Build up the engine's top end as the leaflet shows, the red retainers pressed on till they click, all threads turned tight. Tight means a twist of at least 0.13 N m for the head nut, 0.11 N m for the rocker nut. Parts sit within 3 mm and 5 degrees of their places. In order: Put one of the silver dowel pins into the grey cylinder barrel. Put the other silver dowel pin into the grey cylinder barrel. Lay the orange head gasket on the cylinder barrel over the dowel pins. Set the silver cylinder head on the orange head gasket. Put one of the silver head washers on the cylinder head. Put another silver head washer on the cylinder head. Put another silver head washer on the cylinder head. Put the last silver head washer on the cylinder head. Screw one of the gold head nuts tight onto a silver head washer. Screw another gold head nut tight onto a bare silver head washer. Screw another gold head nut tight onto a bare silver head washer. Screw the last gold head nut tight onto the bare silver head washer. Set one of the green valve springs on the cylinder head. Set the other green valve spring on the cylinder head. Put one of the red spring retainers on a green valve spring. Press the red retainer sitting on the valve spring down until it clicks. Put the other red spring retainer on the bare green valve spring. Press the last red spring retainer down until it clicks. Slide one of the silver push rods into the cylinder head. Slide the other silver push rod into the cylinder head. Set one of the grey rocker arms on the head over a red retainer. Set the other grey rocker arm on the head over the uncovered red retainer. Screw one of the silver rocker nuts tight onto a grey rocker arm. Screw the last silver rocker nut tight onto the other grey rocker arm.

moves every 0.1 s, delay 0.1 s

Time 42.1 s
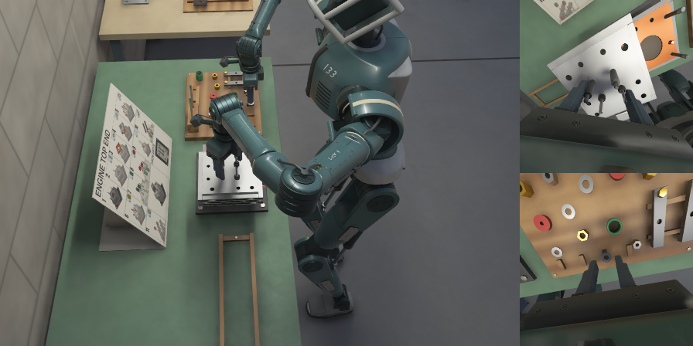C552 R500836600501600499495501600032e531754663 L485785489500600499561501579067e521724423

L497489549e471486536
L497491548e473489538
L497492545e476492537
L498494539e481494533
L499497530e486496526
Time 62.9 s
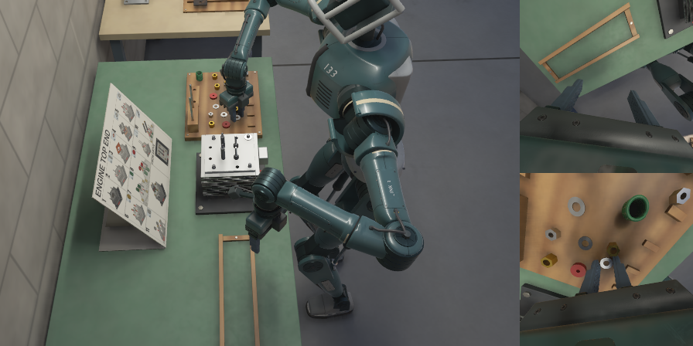C552 R489845585501600499574500568021e514763650 L510795434500600500561500579082e577750402

R500501500500500500497
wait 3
R500493498
R499483493500499500500
R496473484500496501500
R495467475500492501500
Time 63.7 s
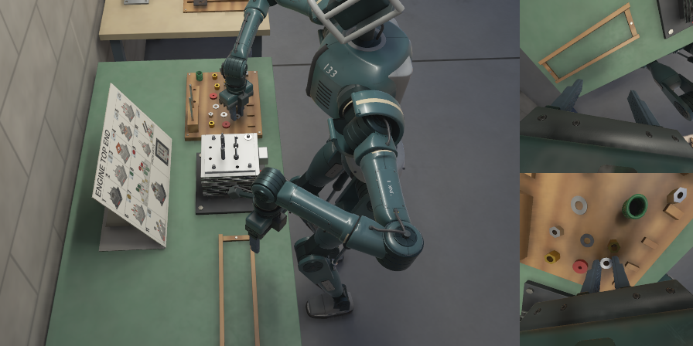C552 R488840583501600499573500569021e512762649 L510795434500600500561500579082e577750402

R494462466500489500500e477486480
R493459462500487499500e473483473
R493457459500486500500e473482469
R493458458500486500500e475484467
R492459457500486500500e476482463
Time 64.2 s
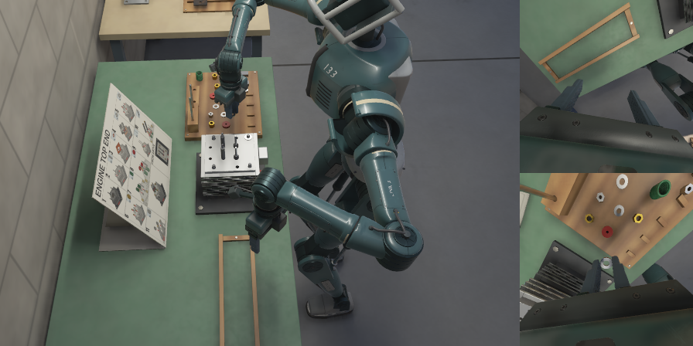C552 R485819564500600499555501583021e499753635 L510795434500600500561500579082e577750402

R492460456500486500500e478481460
R493462456500486500500e481482459
R493462454500486500500e484481456
R492465453500486500500e487482454
R491468452500486500500e490484451
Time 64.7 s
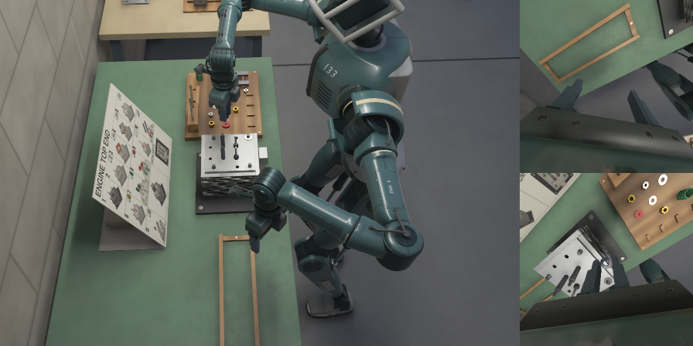C552 R480798540500600500531500595021e489743611 L510795434500600500561500579082e577751402

R491472449500487500500e494486449 Le500502501
R491480448499487500500e497489446
R491496449499486500500e501497450
R492512454500487500500
R494527468500488500500
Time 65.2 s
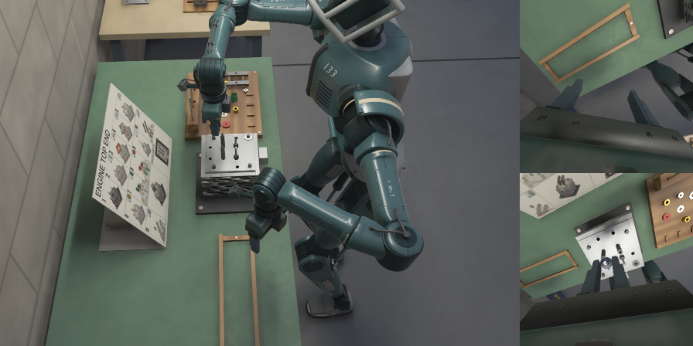C552 R475788513501600499506501600021e488740584 L510795434500600500561500579082e577752402

R496533483499490501500
R498531494499494501500
R499523498
R500513499
hold
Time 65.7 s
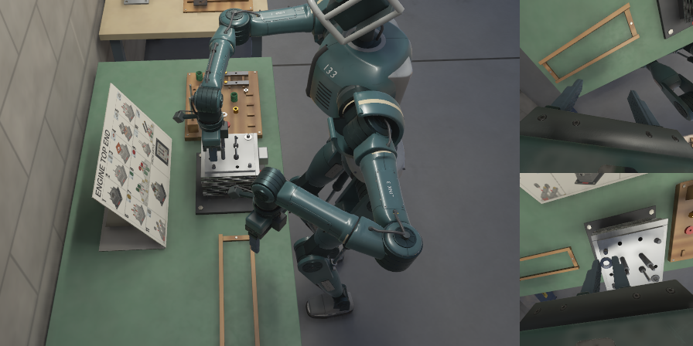C552 R474802505501600499494501600021e488747579 L510795434500600500561500579082e577752402

R500500501
hold
hold
hold
R500506500
R500512500
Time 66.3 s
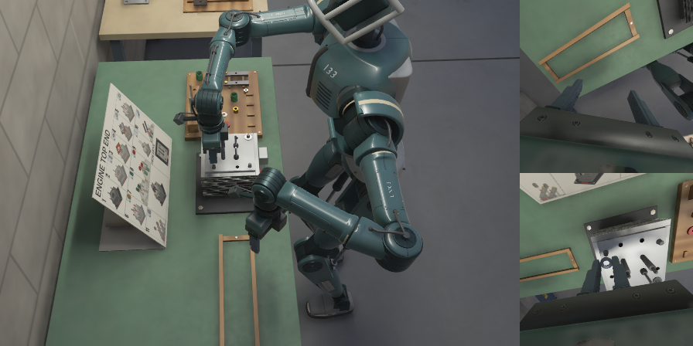C552 R474803505501600499494501600021e488747579 L510795434500600500561500579082e577752402

R499515499
R499514499
R500511500
R500508500
R500507500
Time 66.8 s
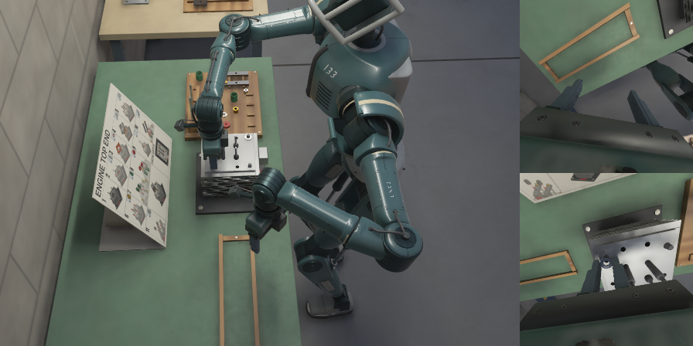C552 R474810505501600499494501600021e488751579 L510795434500600500561500579082e577752402

R500507500
R500507500
R500507500
hold
R500501500
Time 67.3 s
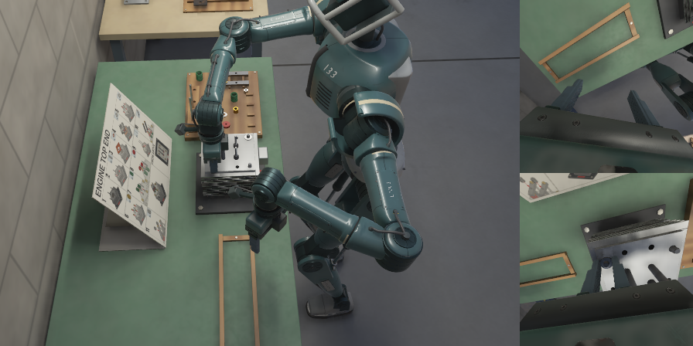C552 R474813505501600499494501600021e489753579 L510795434500600500561500579082e577752402

hold
hold
R500501500500500500509
hold
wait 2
R500495501e500494501
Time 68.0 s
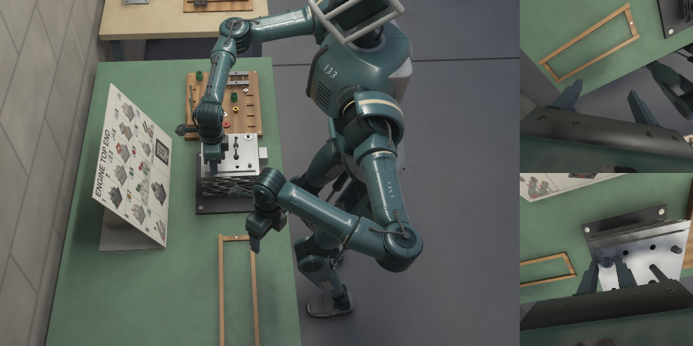C552 R474813505501600499494501600030e489753578 L510795434500600500561500579082e577752402

R500486501e499488499
R500473503
R500463507500500500503
R498459520
R498466538
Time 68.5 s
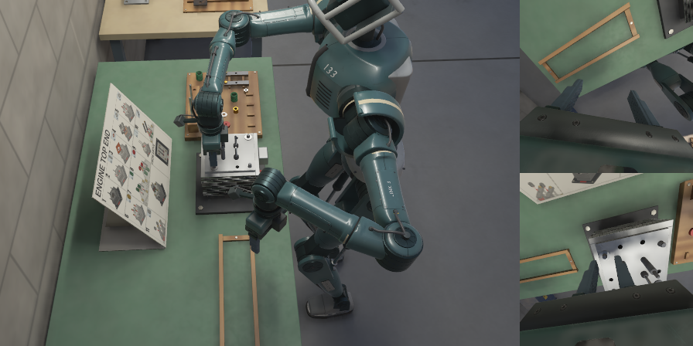C552 R474800507501600499494501600033e488745583 L510795434500600500561500579082e577751402

R497480552
R497496559e501496557
R496509561
R496517561
R497522559
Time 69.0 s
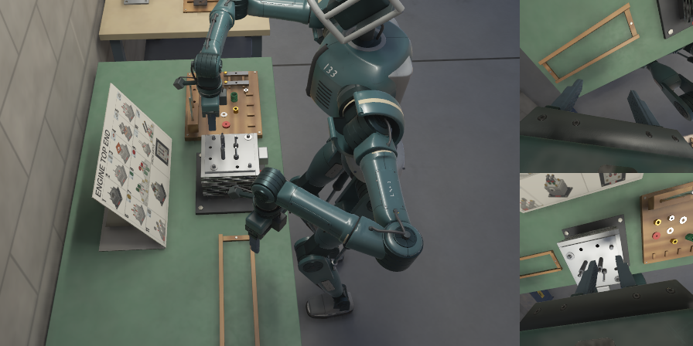C552 R472796537500600498494502600033e489744613 L510795434500600500561500579082e577751402

R498525557
R497528556
R497531556e523512543
R497532554e525509540
R498533552501501500500
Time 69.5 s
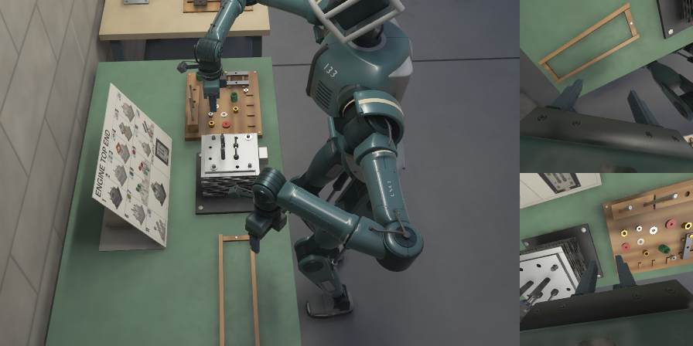C552 R471810567500600499494501600033e501751638 L509795434500600500561500579082e577751402

R498535550
R498537549
R498536544
R498533536
R499528525
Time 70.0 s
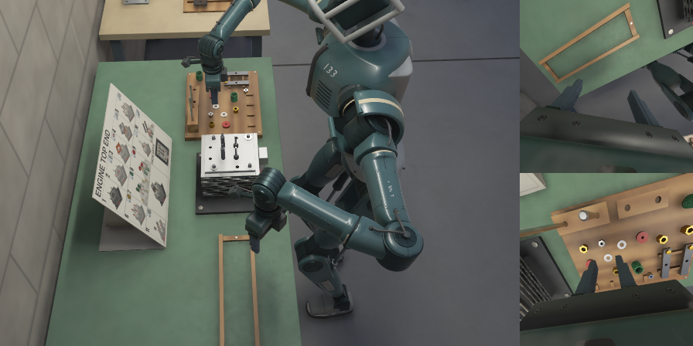C552 R470829592500600499495501600033e514757652 L510795434500600500561500579082e577751402

R499523515
R499515508
R500507503
hold
hold
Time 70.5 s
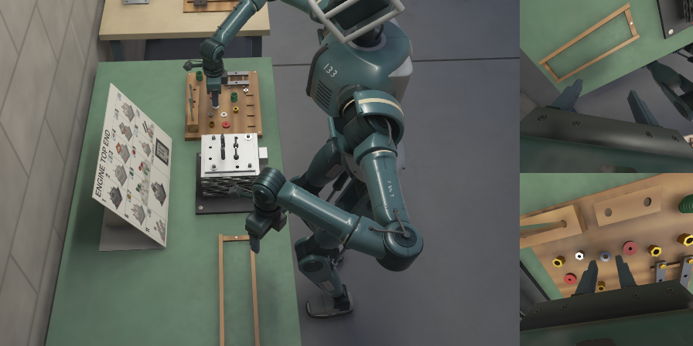C552 R470838598500600499496501600033e516760653 L510795434500600500561500579082e577751402

hold
R499505499
R499511499e497502497
R500514499e497502497
R500512500
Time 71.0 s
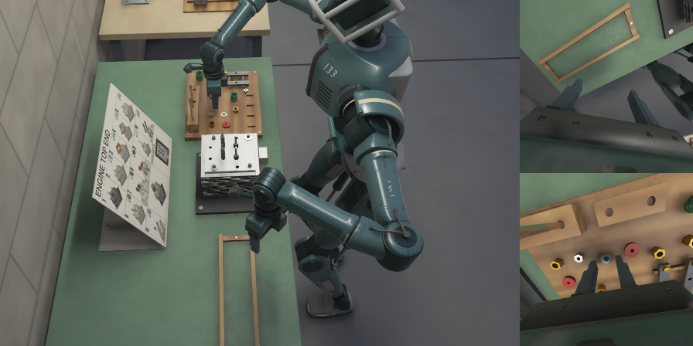C552 R470842598500600499496501600033e515760652 L510795434500600500561500579082e577751402

R500510500
R500507500499499500500
hold
R500501500500500500500
hold
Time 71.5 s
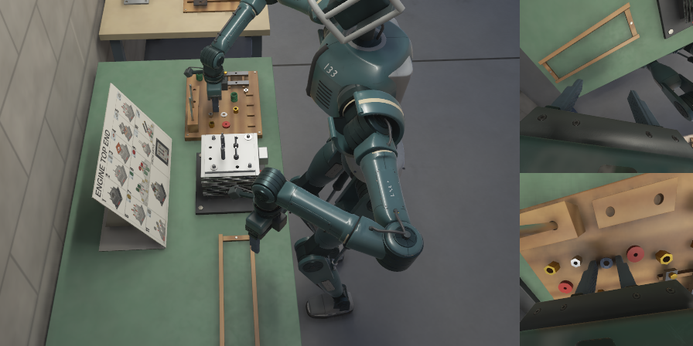C552 R470845598500600499495501600033e515762651 L510795434500600500561500579082e577751402

R500501500500500500497
hold
R500501500500500500497
hold
R500501500500500500497
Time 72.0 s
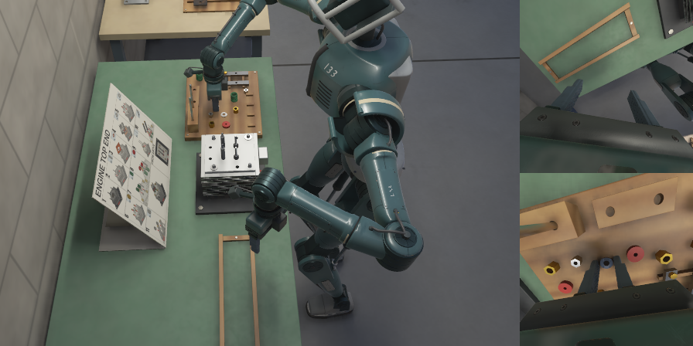C552 R470845598500600499495501600027e515762651 L510795434500600500561500579082e577751402

hold
R499501500500500500497
hold
R500501500500500500497
R500501500
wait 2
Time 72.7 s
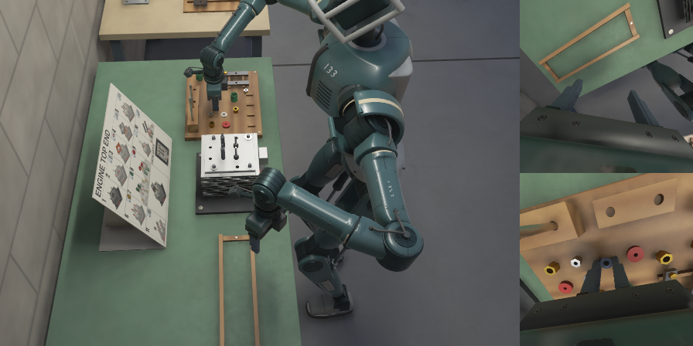C552 R470845598500600499495501600021e515762651 L510795434500600500561500579082e577751402

R500491499
R501481496
R504471486
R508466476
R511461466
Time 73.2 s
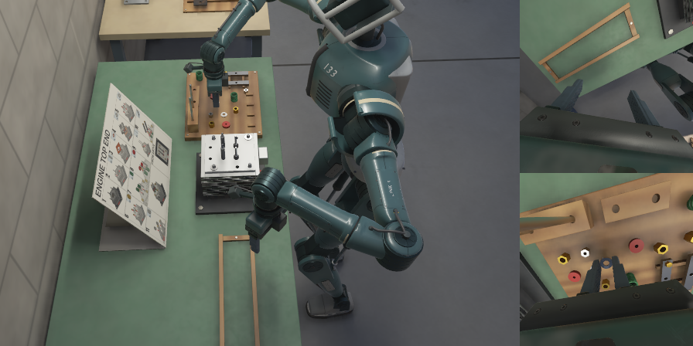C552 R471834593500600499495501600021e514758651 L510795434500600500561500579082e577751402

R513461458e483487487
R515463454e478486480
R516465452
R516467451
R517469449
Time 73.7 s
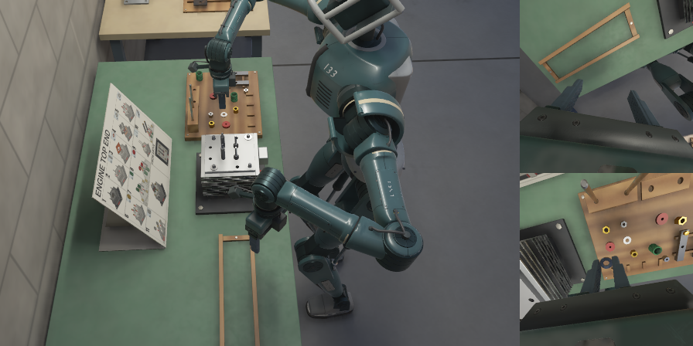C552 R479814568500600499495501600021e502752639 L510795434500600500561500579082e577751402

R517471448
R517472447e476487456
R518474446e479485453 Le500499500
R518476447
R518479446499500500500
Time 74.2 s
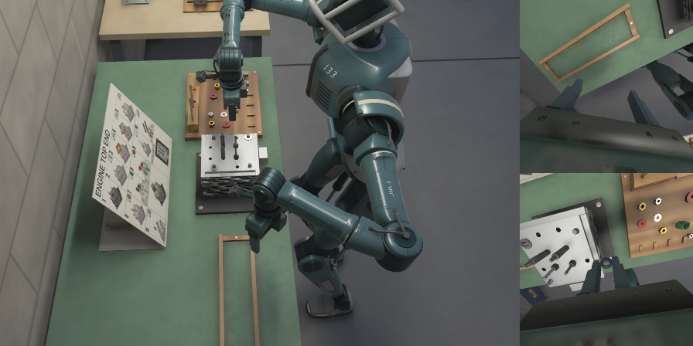C552 R489799540501600500495500600021e490746615 L509795434500600500561500579082e577751402

R518483445
R519488444
R518495446
R515507455e502500454
R511516467
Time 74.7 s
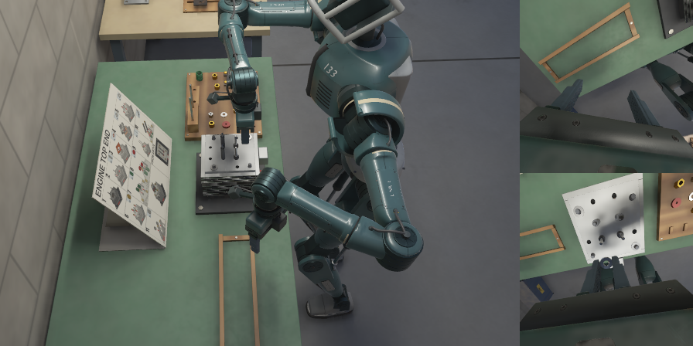C552 R498795512501600500495500600021e487743586 L510795434500600500561500579082e577751402

R506520481
R503520492
R500512498
R500504500
hold
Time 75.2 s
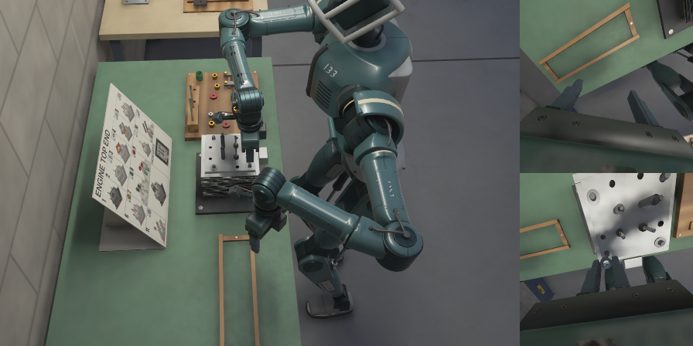C552 R500803506501600499495501600021e488747581 L510795434500600500561500579082e577751402

hold
R500506501
R500512501
R500515501
R500514500500500501500
R501511500
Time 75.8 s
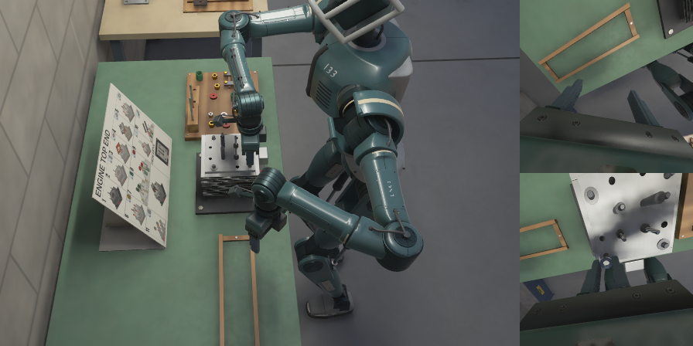C552 R500807507501600499495501600021e488750581 L510795434500600500561500579082e577751402

R501508500
R500507500
R500507500
R500507500
R500507500
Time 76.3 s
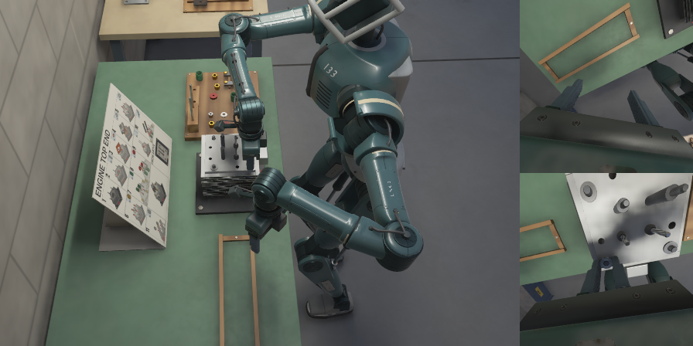C552 R500812507500600499495501600021e488752581 L510795434500600500561500579082e577751402

hold
hold
hold
R500500500500500500509
hold
hold
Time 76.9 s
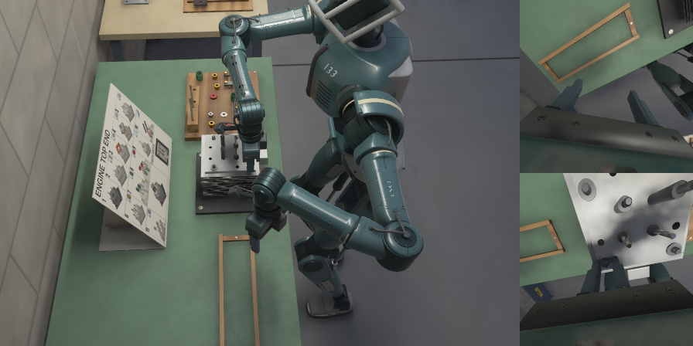C552 R500813507500600499495501600028e488753581 L510795434500600500561500579082e577751402

hold
R500495500
R500487500
R499476501
R499466505500500500503e498480504
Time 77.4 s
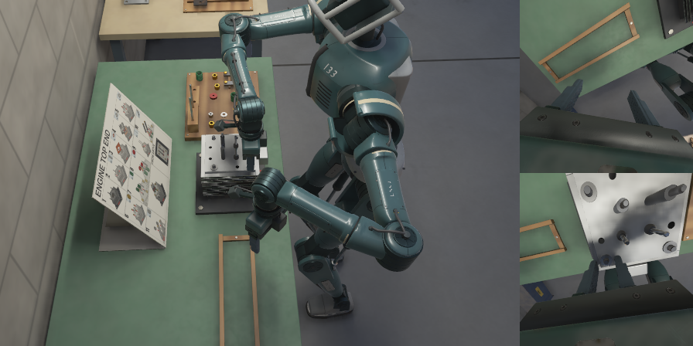C552 R500808507500600499495501600030e488750581 L510795434500600500561500579082e577751402

R496463516e498477516 Le500499500
R491466531
R486479545
R484496552
R484510553
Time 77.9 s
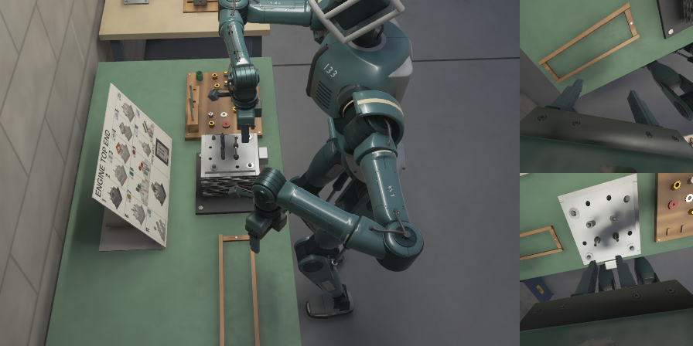C552 R495795525500600499494501600033e487743600 L510795434500600500561500579082e577751402

R485518553
R485524553
R485527550
R486530549e519512547
R487531548e521510542
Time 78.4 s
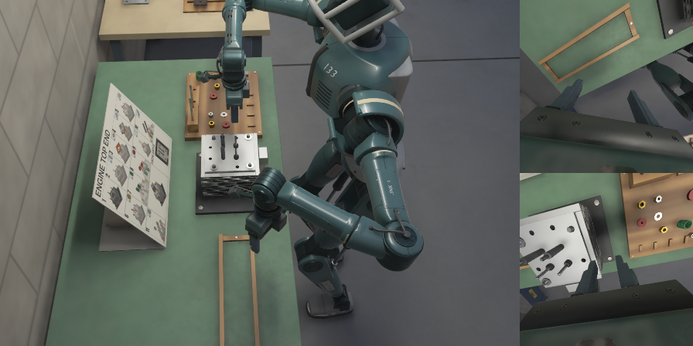C552 R487807552500600499494501600033e495750627 L509795434500600500561500579082e577751402

R487532547e523512539
R487534546e524513535
R487535545e524510531
R487535543
R489533538
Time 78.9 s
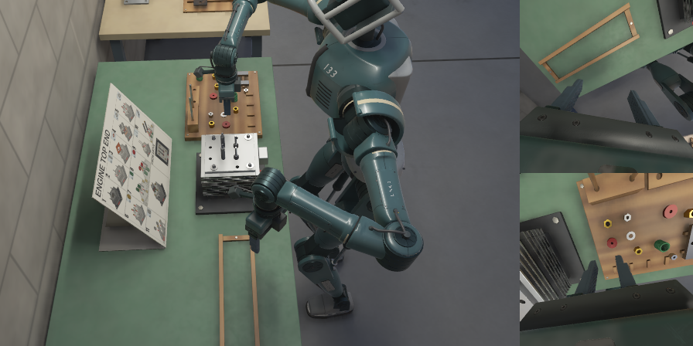C552 R480825577500600498495502600033e508756645 L510795434500600500561500579082e577751402

R491529531
R493524524
R496519516
R498512509
R499506504
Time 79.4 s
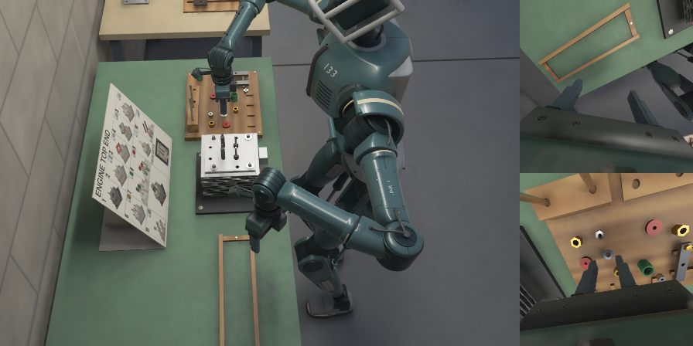C552 R477837588500600498495502600033e513760650 L510795434500600500561500579082e577751402

hold
hold
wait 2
R500505499
R500511499500501499500
R500514500
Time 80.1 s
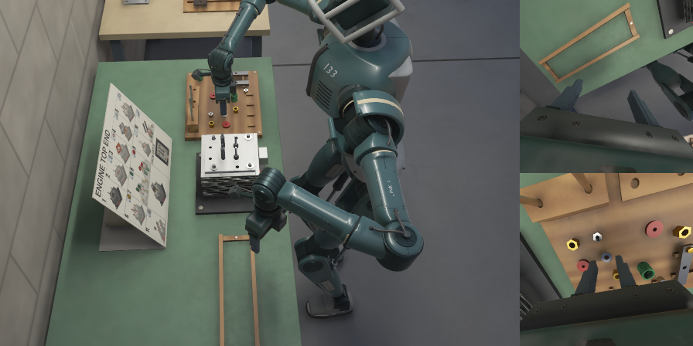C552 R477840588500600499495501600033e513761650 L510795434500600500561500579082e577751402

R500514500
R500511500
R500507500
R500503500
hold
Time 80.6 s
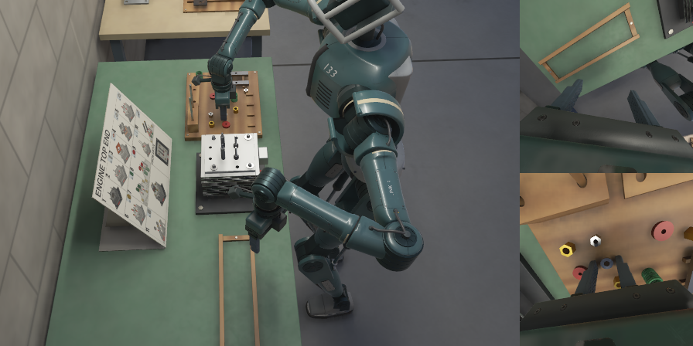C552 R477845588500600499496501600033e512763649 L510795434500600500561500579082e577751402

R500501500500500500497
hold
hold
R500501500500500500497
hold
R500501500500500500497
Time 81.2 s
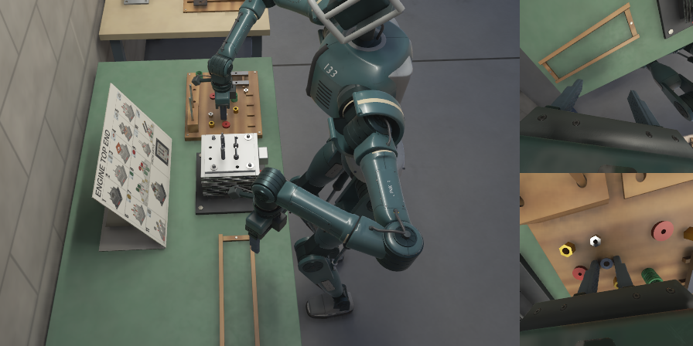C552 R477845588501600499496501600027e512763649 L510795434500600500561500579082e577751402

hold
R500501500500500500497
hold
R500501500500500500497
hold
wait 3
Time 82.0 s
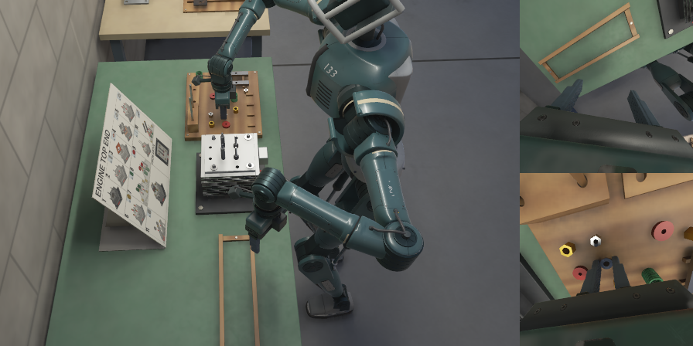C552 R477845588501600499496501600021e512763649 L510795434500600500561500579082e577751402

R500493498
R500485494
R498478484e491491494
R498474474e485491487
R497469465e480491480
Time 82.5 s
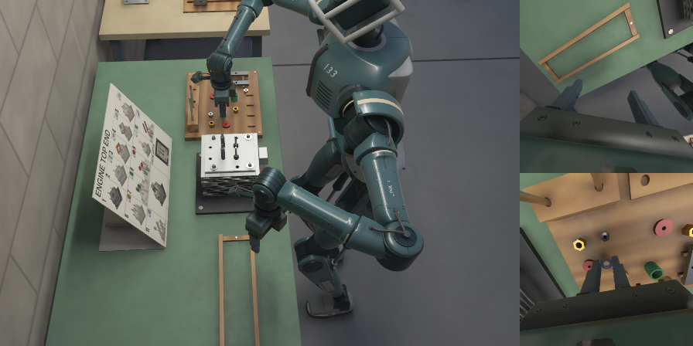C552 R477836582501600499496501600021e509760646 L510795434500600500561500579082e577751402

R496466460e477491474
R496465457e476489471
R496465455e476488467
R497466455e478487466
R497467455500499500500
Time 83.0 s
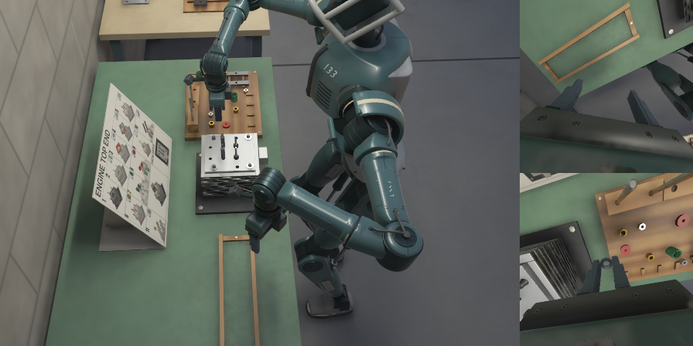C552 R474818559501600499495501600021e496754630 L510795434500600500561500579082e577751402

R496469456
R497472458
R497476463
R498482469
R498490476
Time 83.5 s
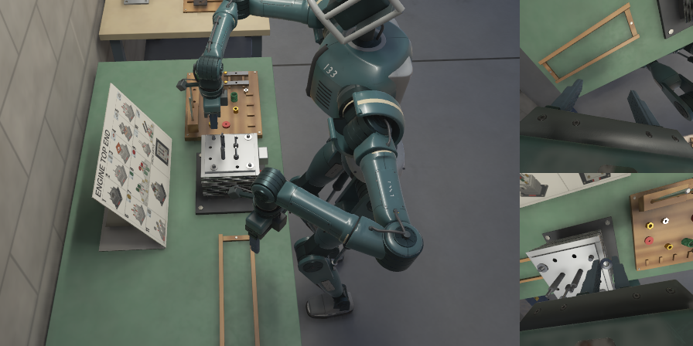C552 R473804538501600500494501600021e489749611 L510795434500600500561500579082e577751402

R499497483
R499500491
hold
hold
hold
R500506500
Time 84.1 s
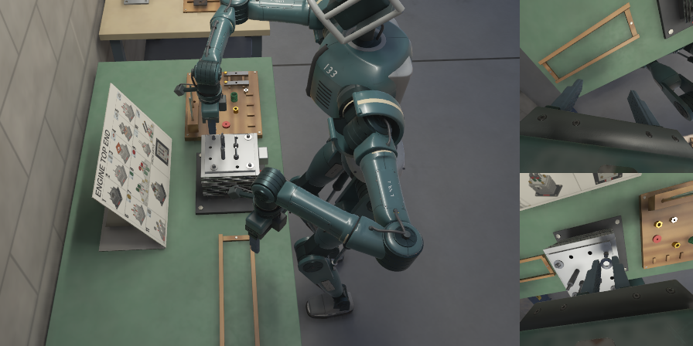C552 R472803533501600499494501600021e488748607 L510795434500600500561500579082e577751402

R500511499
R501514499
R501513499e500503499
R500511500
R499508500
